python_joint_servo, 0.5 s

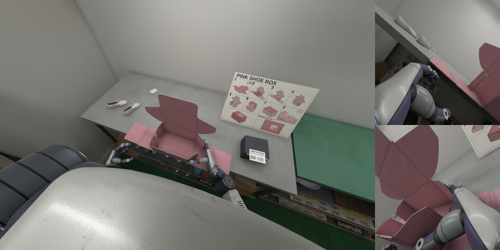R joints -11 12 -37 92 122 -17 -39, 372 93 893, 1 99 -15, 100 0 5, 96, tips 35 -26 116, 21 130 107, 4 130 108, -13 131 105, -31 127 81. L joints -22 17 38 50 141 -80 -55, 266 450 820, 64 -77 -8, -77 -62 -19, 71, tips 15 -4 124, 21 -90 125, 4 -90 125, -12 -90 121, -28 -91 109. Torso joints 831. Base. Head 21 56. Camera 113 24 1532, 53 20 -82, 35 -94 0
right.servo_j([-0.184, 0.211, -0.637, 1.599, 2.130, -0.299, -0.679])
right.gripper.move(0.096)
right.move_thumb(0.035, -0.026, 0.116)
right.move_index(0.021, 0.130, 0.107)
right.move_middle(0.004, 0.130, 0.108)
right.move_ring(-0.013, 0.131, 0.105)
right.move_little(-0.031, 0.127, 0.081)
left.servo_j([-0.391, 0.302, 0.658, 0.865, 2.455, -1.393, -0.968])
left.gripper.move(0.071)
left.move_thumb(0.015, -0.004, 0.124)
left.move_index(0.021, -0.090, 0.125)
left.move_middle(0.004, -0.090, 0.125)
left.move_ring(-0.012, -0.090, 0.121)
left.move_little(-0.028, -0.091, 0.109)
torso.move(0.831)
base.move(0.000, 0.000, 0.000)
head.move(0.359, 0.971)

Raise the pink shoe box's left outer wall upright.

right.servo_j([-0.207, 0.154, -0.581, 1.524, 2.184, -0.381, -0.699])
right.move_thumb(0.036, -0.023, 0.117)
right.move_index(0.022, 0.130, 0.107)
right.move_little(-0.036, 0.130, 0.076)
left.servo_j([-0.349, 0.300, 0.651, 0.851, 2.441, -1.377, -0.986])
left.move_ring(-0.012, -0.090, 0.122)
left.move_little(-0.028, -0.092, 0.108)
torso.move(0.830)
